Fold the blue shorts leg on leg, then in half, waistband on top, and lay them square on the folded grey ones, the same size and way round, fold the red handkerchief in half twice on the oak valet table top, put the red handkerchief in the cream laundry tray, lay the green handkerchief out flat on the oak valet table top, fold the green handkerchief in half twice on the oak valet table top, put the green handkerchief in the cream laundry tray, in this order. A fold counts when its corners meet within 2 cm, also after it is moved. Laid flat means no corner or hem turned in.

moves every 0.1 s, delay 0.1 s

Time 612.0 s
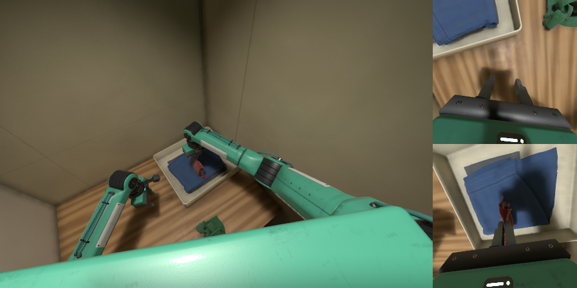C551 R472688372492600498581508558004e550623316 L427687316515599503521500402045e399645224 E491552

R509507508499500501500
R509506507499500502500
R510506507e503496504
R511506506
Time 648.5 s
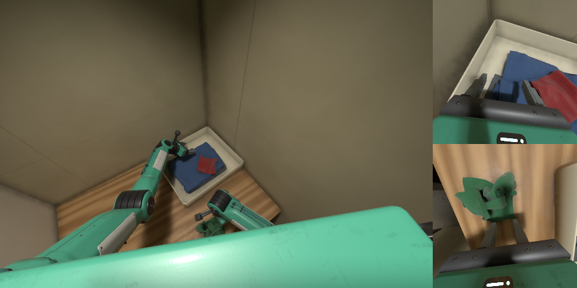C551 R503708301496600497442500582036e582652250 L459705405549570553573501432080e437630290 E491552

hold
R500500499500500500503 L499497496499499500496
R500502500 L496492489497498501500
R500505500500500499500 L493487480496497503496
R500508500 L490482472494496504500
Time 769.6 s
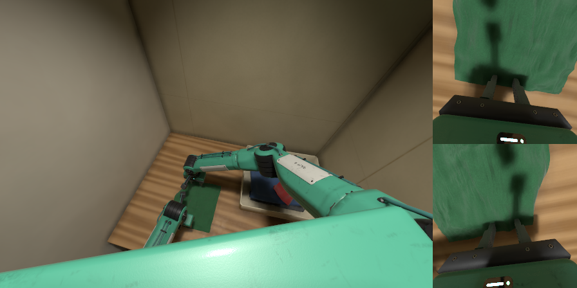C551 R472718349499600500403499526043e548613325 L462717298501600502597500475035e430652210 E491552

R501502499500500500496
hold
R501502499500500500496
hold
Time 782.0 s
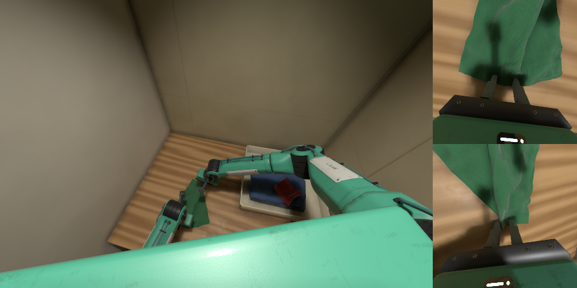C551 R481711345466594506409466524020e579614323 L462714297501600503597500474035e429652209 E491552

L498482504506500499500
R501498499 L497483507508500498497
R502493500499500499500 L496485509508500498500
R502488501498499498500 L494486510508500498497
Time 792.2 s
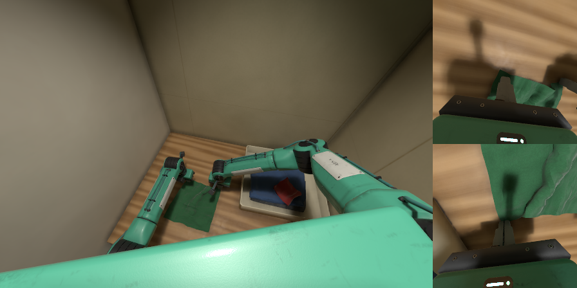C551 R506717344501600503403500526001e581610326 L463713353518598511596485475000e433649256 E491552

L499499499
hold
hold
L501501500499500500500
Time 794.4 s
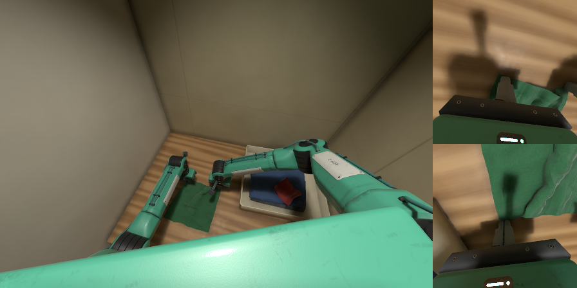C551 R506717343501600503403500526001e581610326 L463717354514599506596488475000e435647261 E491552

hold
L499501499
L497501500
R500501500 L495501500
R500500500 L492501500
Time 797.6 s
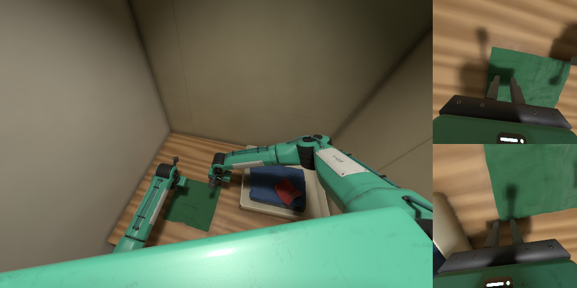C551 R504710345499600495403500526034e582607328 L456705336511598515597493475034e425652236 E491552

R495495500497500501500 L510495458504500501500
R495494499 L512496458504500501500
R496494500498500500500 L514497458503500501500
R496494500498500501500 L514497459503500501500
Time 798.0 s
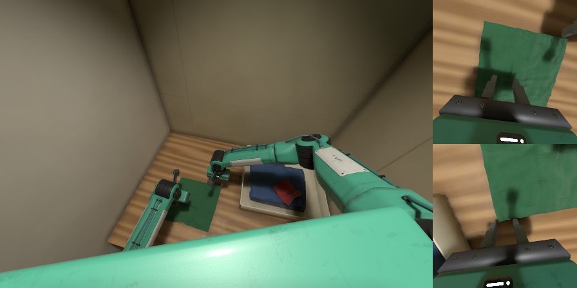C551 R502708345498600491403500526036e581606328 L461702319510597521597496474036e425652217 E491552

R496495500498500501500 L516497460503500501500
R496496499498500500500 L517498461503500501500
R495496499498500500500 L518498462503500501500
R496496500498500501500 L517499466503500500500
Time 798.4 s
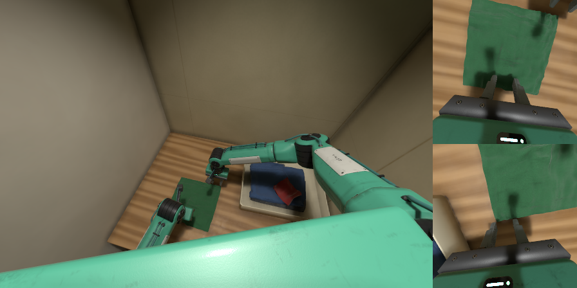C551 R500706345497599488403500526036e580606329 L467701302508597525597498474036e426650202 E491552

R496497500 L516499470503500500500
R497498499499500500500 L513499476
R498498499 L510500482501500501500
L505500491
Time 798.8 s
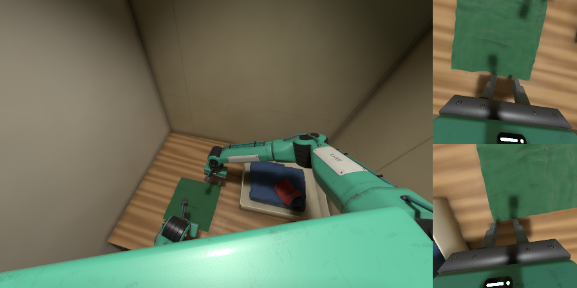C551 R499706346496599486403500526036e579606329 L473701292508596528597499474036e427648193 E491552

hold
hold
hold
hold
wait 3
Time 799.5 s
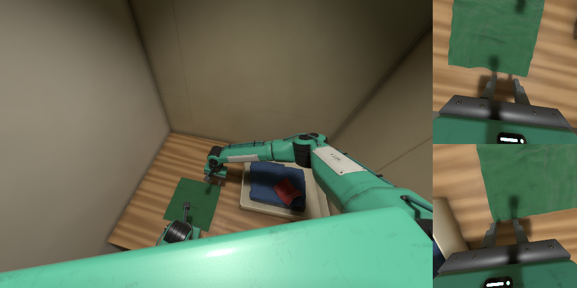C551 R499705346497599486403500525036e579606329 L474701290507596528597500474036e428647191 E491552

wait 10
R500501498 L506502500499500500500
R500503497502500500500 L511506501496500501500
R500506496503500500500 L515510502494500502500
R501508496504500499500 L517514503492500502500
R501511496505500499500 L517518504490500502500
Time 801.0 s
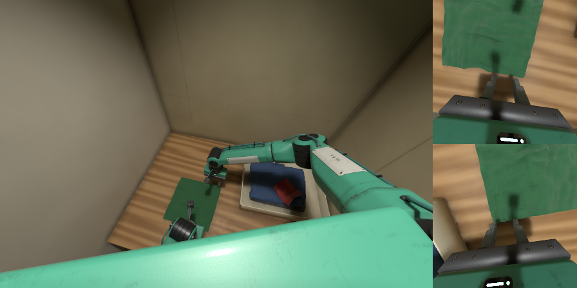C551 R499707345497599489403500525036e579607328 L479705291506597522597500474036e434649197 E491552

R500513495506500499500 L515520503489500503500
R500514496506500499500 L510518502490500503500
R500513497505500499500 L507516501491500502500
R500511498504500499500e493503499 L503513500492500502500
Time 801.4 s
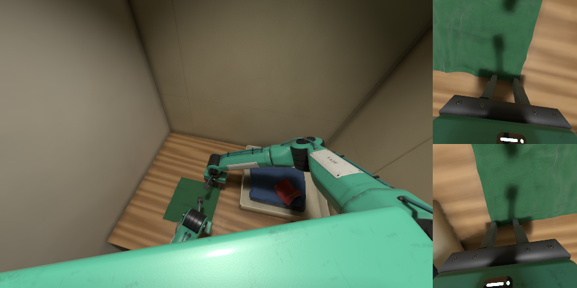C551 R499712343498600496403499525036e577609327 L484712292502600509597500474036e440651204 E491552

R500508498503500499500 L502510500494500501500
R499504499
L499501499499500500500
hold
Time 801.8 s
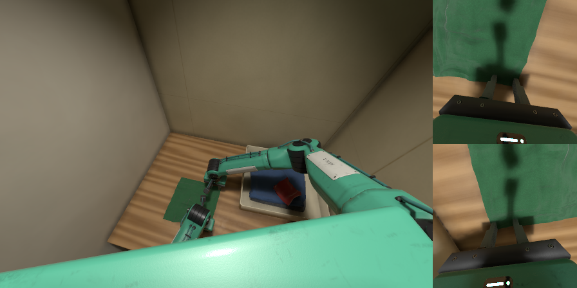C551 R499716343499600500403499525036e576611326 L485716293501600501597500474036e443652209 E491552

hold
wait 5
L500500499
R500500499 L500501499
R500501499 L500502499
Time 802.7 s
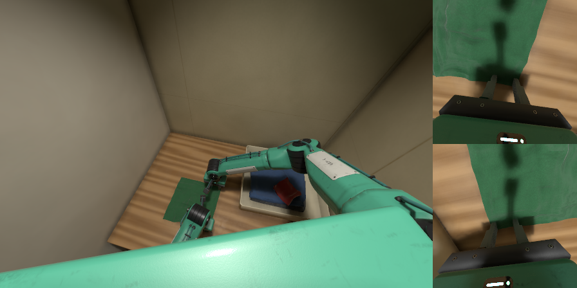C551 R499716343499600500403499525036e576611326 L485717292500600500597500474036e443652210 E491552

R499502499 L500503500
R499502499 L500503500
R500502499 L500502499500500500497
R500502500500500500497 L500503499500500500496
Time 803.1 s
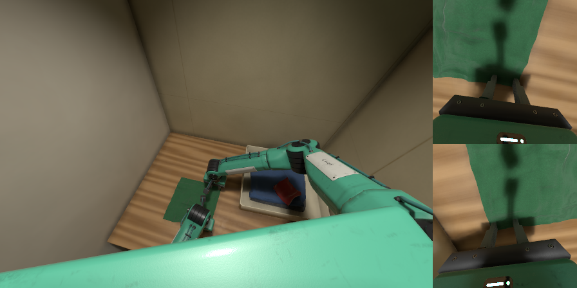C551 R499717343499600500403499525036e575611326 L485717293500600500597500474036e443652210 E491552

hold
R500502499500500500490
L500502499
R501502499500500500509
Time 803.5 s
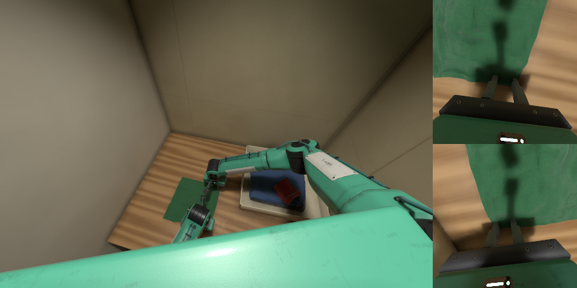C551 R499718344499600500403499525026e575611327 L485717293500600500597500474032e443652211 E491552

hold
L500502499500500500503
hold
R501501499
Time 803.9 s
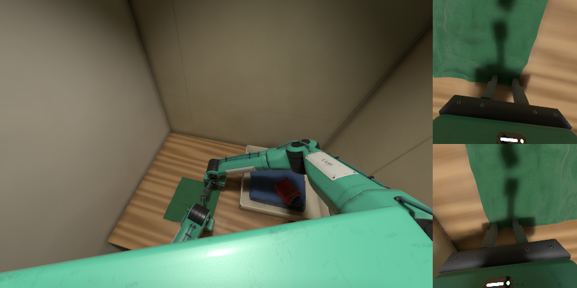C551 R499717344499600500403499525034e575611327 L485717293500600500597500474035e443652210 E491552

hold
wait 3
R500501499500500500497 L499502499500500500497
R500502499
R501502499500500500497 L500502499500500500497
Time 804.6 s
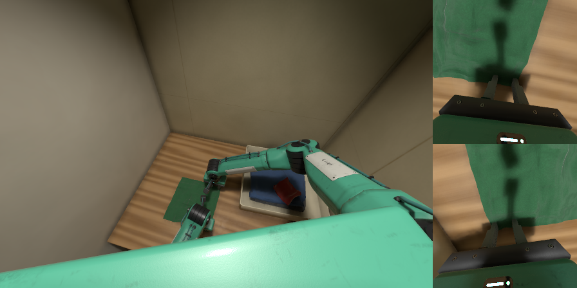C551 R499717344499600500403499525032e575611327 L485717293500600500597500474032e443652210 E491552

hold
R501502498500500500497 L500503499500500500497
hold
R500501499500500500497 L499502499500500500497
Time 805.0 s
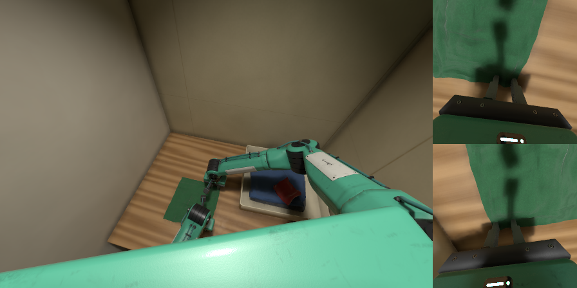C551 R499717344499600500403499525027e575611327 L485717293500600500597500474027e443652210 E491552

R500502499
hold
hold
R500501499500500500497 L500503499500500500497
hold
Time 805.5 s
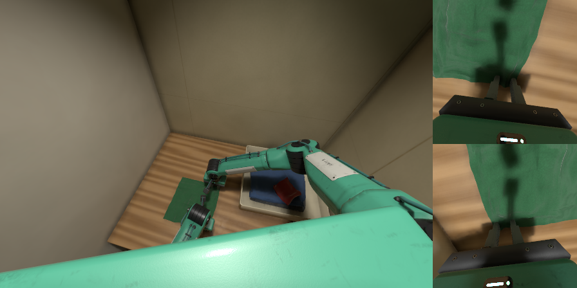C551 R499717344499600499403499525022e575611327 L485717293500600500597500475022e443652210 E491552

R500502498500500500497 L500502499500500500497
hold
hold
hold
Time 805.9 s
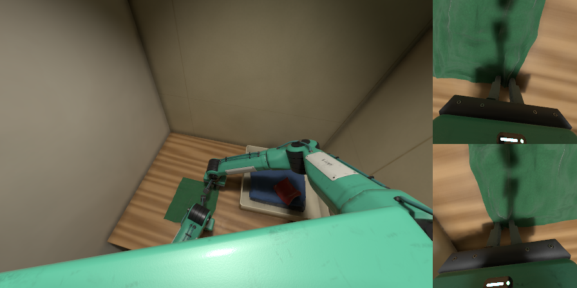C551 R499717344499600500403499525019e575611326 L485717293500600500597500475019e443652210 E491552

R500501498500500500497 L499502499500500500497
hold
R501502499500500500497 L499503498500500500497
hold
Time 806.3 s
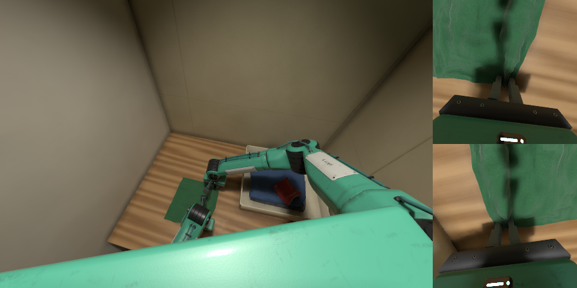C551 R499717344499600500403499525016e575611326 L485717293500600500597500475016e443652210 E491552

L500502498500500500497
R501502499500500500497
L500503499500500500497
R501502499500500500497
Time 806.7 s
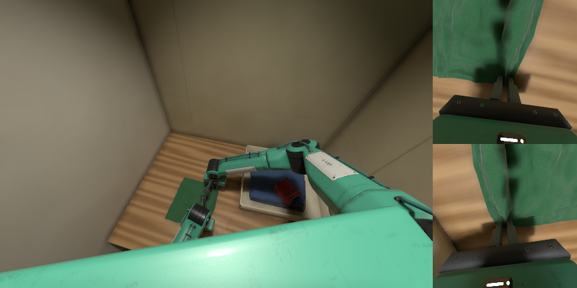C551 R499717344499600500403499525011e575611326 L485717293500600501597500475011e443652210 E491552

L499502499500500500497
R500502498500501500497
hold
hold
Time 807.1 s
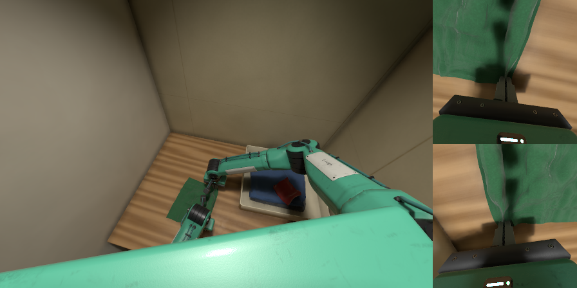C551 R499717344499600500403499525002e575611326 L485717293500600501597500475002e443652210 E491552

L499503499
hold
hold
L499502499
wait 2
R499495499500500499500 L499496498501500500500
R498488499 L498489498502500500500
R496481500499500499500 L496481499503500499500
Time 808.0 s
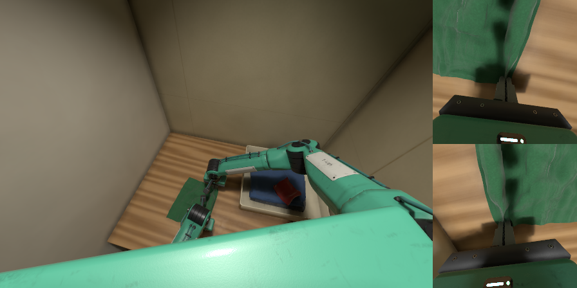C551 R499717343499600499403500526002e575611326 L485717293500600501597500475002e443652210 E491552

R495476500499500498500 L495477499503500498500
R492473501498500498500 L493475499504500497500
R491474501498500498500 L491474500504500496500
R492473502498500498500 L491473501504500496500
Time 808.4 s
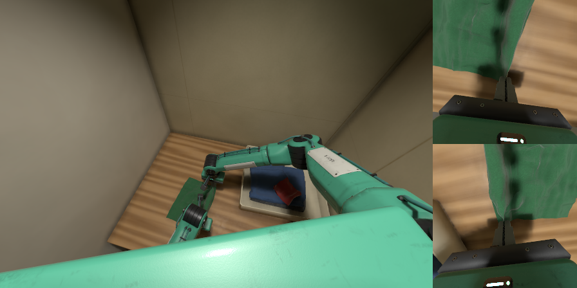C551 R496708344502600498403502525002e575607329 L483708293503600505597498475002e441652206 E491552

R493473501498500498500 L493473501505500496500
R495472501497500498500 L496473500505500496500
R497472500497500498500 L497472500505499496500
R498471500498500498500e499484509 L498472500505499497500
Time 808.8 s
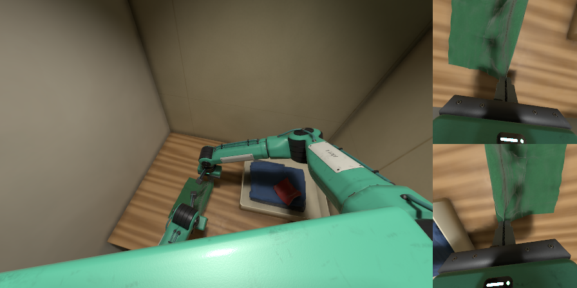C551 R494697345504600494403506525002e574602332 L480697293509599512596494474002e437651202 E491552

R498471499498500498500 L498472500505500497500
R498471499498500498500 L499472499505500497500
R500472499498500498500 L499472499504499496500
R501471498498500498500 L502472498504499496500
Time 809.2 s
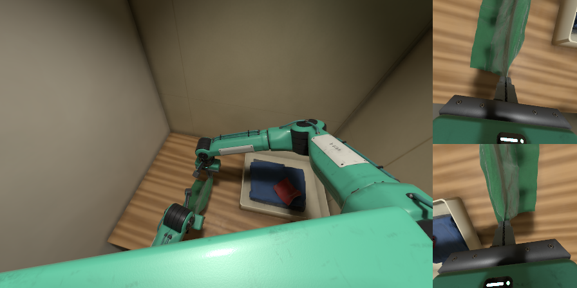C551 R493685345507599491404509525002e574596335 L479685293514597519596492474002e436650199 E491552

R504472498498500498500 L504472498503500497500
R507472497498501498500 L508472497503500497500
R510473497498501498500 L510473497503500497500
R510476496 L511476496503499498500
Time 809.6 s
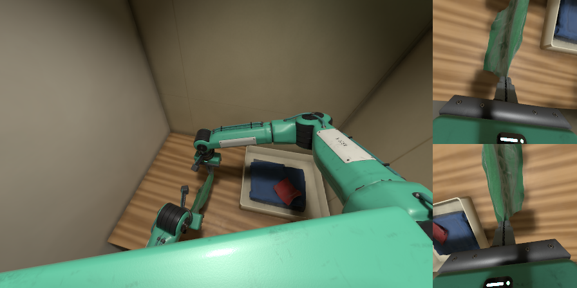C551 R495672344510599488404513525002e578589338 L481672293519595525596487475002e438650198 E491552

R509480496499500498500 L510480496502499498500
R508485496 L508485497501500498500
R506488498 L506489498501500498500
R504494498 L504494499
